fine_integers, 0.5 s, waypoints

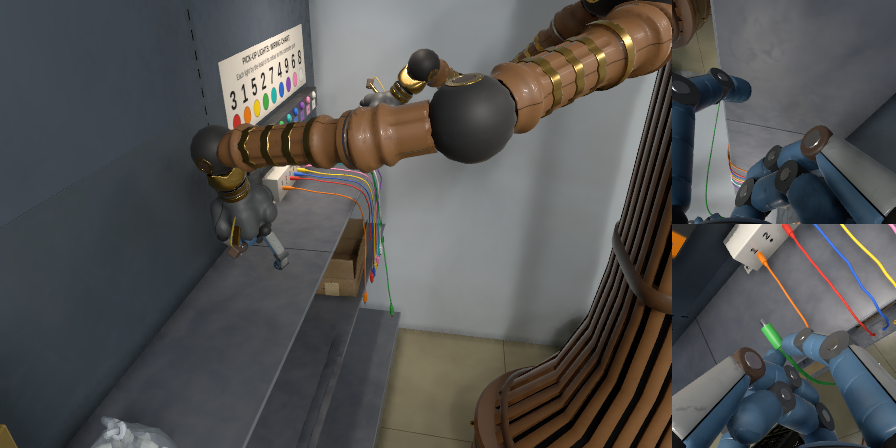R 692 -101 1158, 64 8 -77, -77 -3 -64, 0, tips 0 27 137, 11 0 178, 0 -25 93, -10 -1 178. L 793 375 1105, 0 -40 -92, 52 78 -34, 0, tips 0 -30 135, 55 0 179, 0 24 85, -54 0 179. Base. Camera 399 1190 1641, 24 -84 -48, -97 -24 -5
69168,-10139,115839,-18460,17440,-5885,0,0,2745,13695,1051,-5,17789,1,-2450,9277,-1049,-59,17812,79330,37514,110477,8062,28611,-5920,0,0,-3013,13527,5464,12,17882,34,2434,8500,-5440,7,17879,0,0,0

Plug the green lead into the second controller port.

76100,-12836,108802,-18831,18516,-5734,0,0,3405,12349,-412,79,16902,1,-2337,10381,431,-166,16920,79349,37533,110464,8064,28613,-5928,0,0,-3409,12650,5479,12,17890,34,2420,8914,-5480,7,17887,1,-3,-1
